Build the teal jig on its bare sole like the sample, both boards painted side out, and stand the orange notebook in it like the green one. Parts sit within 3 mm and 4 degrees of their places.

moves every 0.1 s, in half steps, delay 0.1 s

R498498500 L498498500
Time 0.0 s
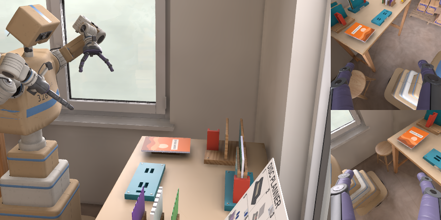C518 R400605606545567559568517429126t500426646i500574647e306560571 L417600713526567431409493460126t500575646i500426647e400572813

R498494502 L498494500
R497484503e501496494 L498486502e509496496
R496472501e502486489 L497474503e513488493
R498462500e502474489 L496464501e513476493
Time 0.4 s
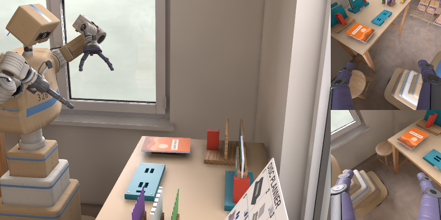C518 R400602607545567559568517429126t500426646i500574647e306559570 L417597713526567431409493460126t500575646i500426647e401570812

R498454500e504468489 L496452501e510468491
R498444502e502464491 L498444502e510462490
R498446502e503464493 L498448500e508462490
R498458502e503466493 L498460500e507466494
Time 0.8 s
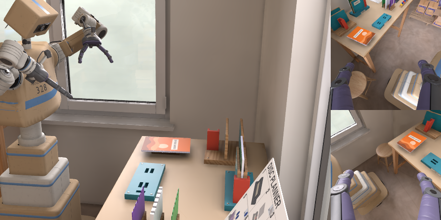C518 R400592607545567559568517429126t500426646i500574647e307552568 L417587713526567431409493460126t500575646i500426647e403563810

R498460500e503466493 L498458502e505466495
R496458501e501464494 L498458502e505466495
R497456503e501462496 L496458501e505464497
R498456502e503462495 L496458501e503464495
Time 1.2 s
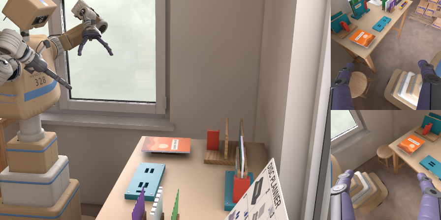C518 R400584607545567559568517429126t500426646i500574647e307544567 L417578713526567431409493460126t500575646i500426647e404555809

R498460502e503464495 L498458502e503466497
R498460500e503464495 L498460502e503466497
R498458500e503464495 L498458502e503464497
R498458502e503464495 L498458500e503464497
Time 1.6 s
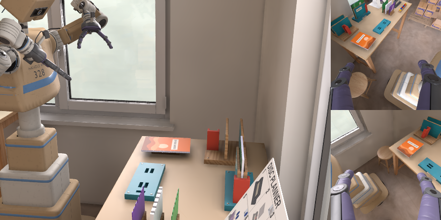C518 R400575606545567559568517429126t500426646i500574647e307537567 L417570713526567431409493460126t500575646i500426647e404548809

R498460502e503464495 L498462500e505466497
R497460503e503464495 L498460502e505466495
R498458500e503464495 L498458502e505464497
R498458502e503464495 L497458503e503464497
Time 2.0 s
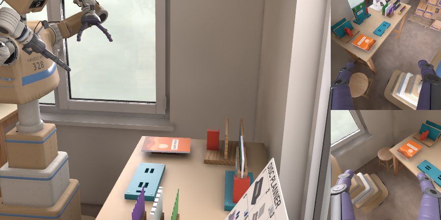C518 R400567606545567559568517429126t500426646i500574647e307529566 L417562713526567431409493460126t500575646i500426647e405540808

R498458502e503464495 L497460503e505466495
R497458503e503464495 L498458500e507466494
R496460501e503464493 L498460500e507466494
R498472500e505470493 L498472502e506474499
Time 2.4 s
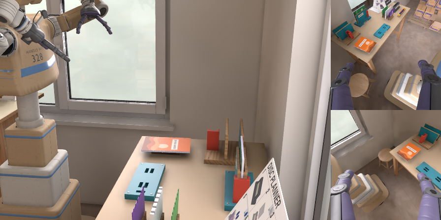C518 R400559606545567559568517429126t500426646i500574647e308522565 L417554713525567431409493460126t500575646i500426647e406533807

R498482502e505484493 L498484502e506486499
Le505498497
hold
hold
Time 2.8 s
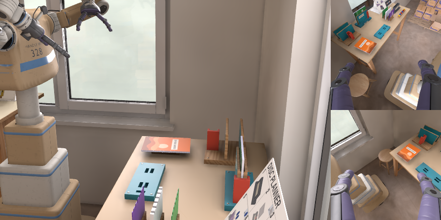C518 R401557607545567559568517429126t500426646i500574647e308520564 L417552713526567431409493460126t500575646i500426647e407531807

hold
B502498499
B507491496
L498496500 B514481492
B522472488
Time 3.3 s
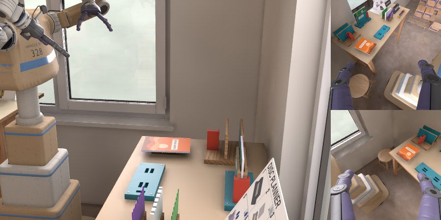C518 R401557603546567558567516428126t500426646i500574647e309520560 L419552710525567430408493461126t500575646i500426647e411531802

B529464485
B535456482
B538450480
B540448478
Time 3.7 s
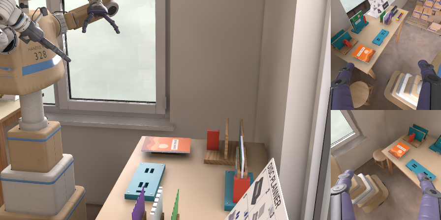C518 R409557580549567556563517425126t500426646i500574647e314520543 L432552686521567429406493465126t500575646i500426647e427531779

R496498499 B540447478
B540447478
B537451479
B534456481
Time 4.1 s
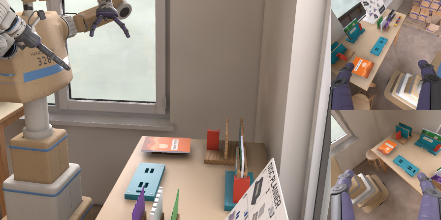C518 R415557552552567553558517421126t500426646i500574647e318520521 L445552656517567428404493471126t500575646i500426647e446531750

B528464485
B522472489
B514482492
B507492496
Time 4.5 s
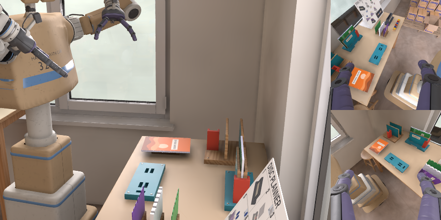C518 R418557536554567551556517419126t500426646i500574647e319520509 L451552638514568428403493475126t500575646i500426647e456531734

B506497497
B512497493
B522494487
B531491482
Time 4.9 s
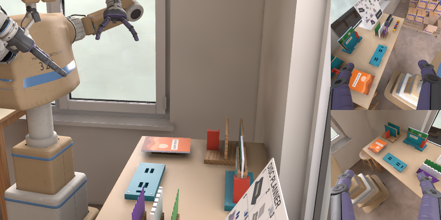C518 R419557533556567550554516417126t500426646i500574647e322520507 L455552635513567427403493477126t500575646i500426647e463531728

B538489478
B542488475
B544487473
B544487473
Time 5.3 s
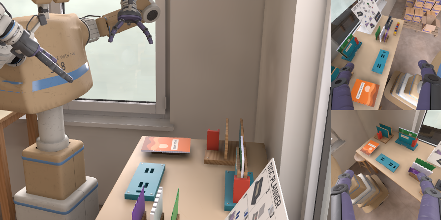C518 R428557519559567546548517414126t500426646i500574647e328520501 L471552619507567427402493484126t500575646i500426647e484531712

B542488475
B537489478
B530491482
B521494487
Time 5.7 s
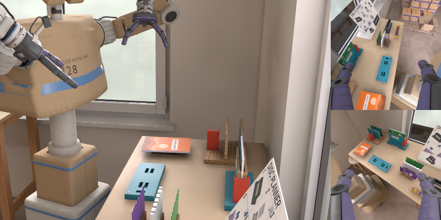C518 R434558507561567542542517411126t500426646i500574647e332520495 L483552603503568426401493490126t500575646i500426647e502531696

B512497493
hold
hold
hold
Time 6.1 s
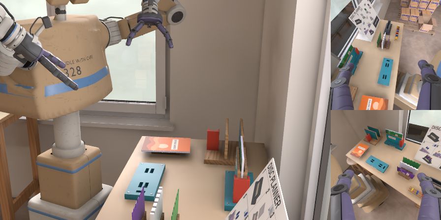C518 R434557505562567541541517411126t500426646i500574647e333520495 L485552601502567426401493491126t500575646i500426647e505531693

hold
hold
E510507
E536523
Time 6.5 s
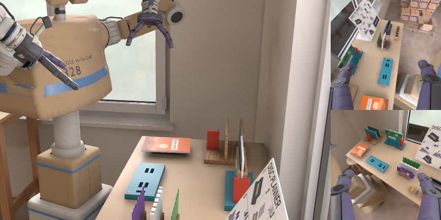C518 R435557505562567541541517411126t500426646i500574647e334520494 L485552600502567426401493491126t500575646i500426647e506531692

E568544
E593560
E600564
E585554
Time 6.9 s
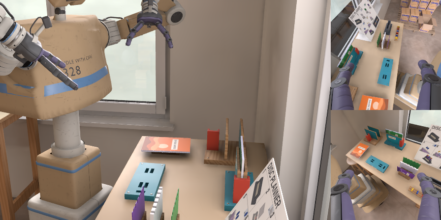C518 R435557505562567541541517411126t500426646i500574647e334520494 L485552601502567426401493491126t500575646i500426647e506531692

E553534
hold
hold
hold
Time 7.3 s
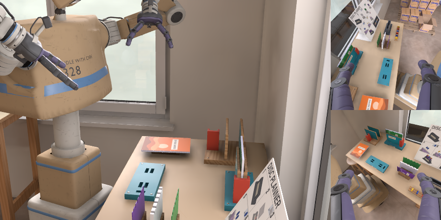C518 R435557505562567541541517411126t500426646i500574647e334520494 L485552601502567426401493491126t500575646i500426647e506531692

hold
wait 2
L500502500502496508500t500492500i500509500e498496502
L504506494505492518500t500488500i500512500e496492502
L509514488511484532500t500489500i500511500e496486498
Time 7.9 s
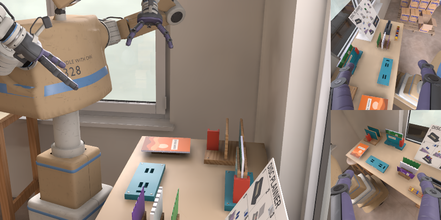C518 R435557505562567541541517411126t500426646i500574647e334520494 L485552600501568427401489489123t500570646i500431647e505530693

L515522481516476545500t500491500i500511500e496482494
L523530475520468555500t500493500i500511500e499482484
L529536473522462557500i500511500e509496470
L533542475526458557500t500495500i500511500e510498462
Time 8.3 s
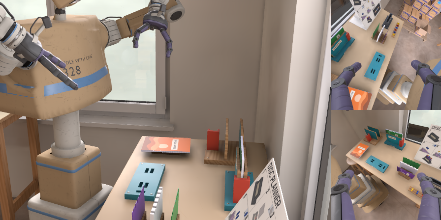C518 R435557505562567541541517411126t500426646i500574647e334520494 L489558596489575435414460468097t500558646i500445647e506527689

L537548478528454555500t500494500i500511500e510500460
L543552482530452553500t500493500i500511500e510502460
L547558486530448549500t500492500i500511500e508504460
L550564492532446545500t500492500i500512500e508508460
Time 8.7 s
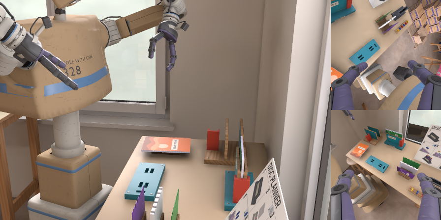C518 R435557505562567541541517411126t500426646i500574647e333520494 L497569591477581446451442435077t500551646i500457647e508528681

L554568498534444541500t500492500i500512500e506504460
L556572508534444537500t500492500i500512500e506508462
L559576516535442533500t500492500i500512500e505506464
L563580525537440528500t500489500i500506500e505510466
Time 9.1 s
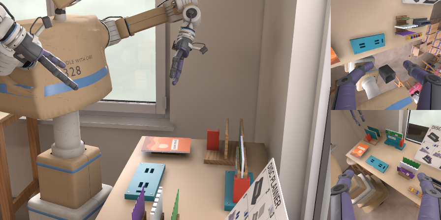C518 R435557505562567541541517411126t500426646i500574647e333520494 L509585591471585456500454411054t500541646i500471647e509529673

L567580533537438522500t500488500i500506500e505512466
L572584545537436519500t500488500e505518468
L576586555539434514500t500498499i500505499e505522468
L579584567538434508500t500491497i500515495e503518470
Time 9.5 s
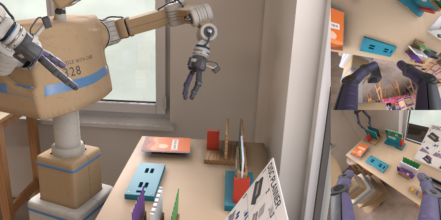C518 R435557505562567541541517411126t500426646i500574647e333520494 L524603599473591467547482413034t500528646i500478647e510533666

L577576571536438505500t500496499i500504499
L577568577534440499500t500490498i500510497
L577562581532442495500t500499501i500492502
L578554587530442489500
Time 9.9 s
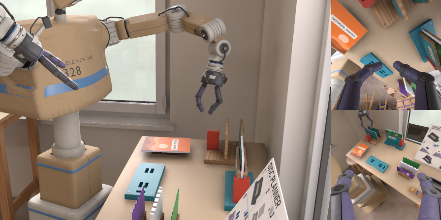C518 R435557505562567541541517411126t500426646i500574647e333520494 L541619614482596481581503441018t500521644i500487644e511539660

L578546587529446485500
L565534575523456485500t500501501
L553520560519466485500
L538510544513476487500
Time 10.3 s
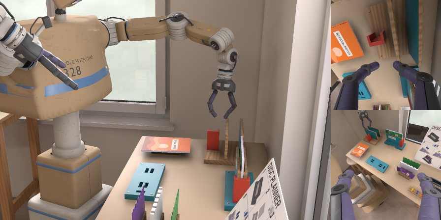C518 R435557505562567541541517411126t500426646i500574647e333520494 L556628631494600495597504474027t500522646i500479646e511545656

L525504529510484492500
L511502516504492496500
hold
hold
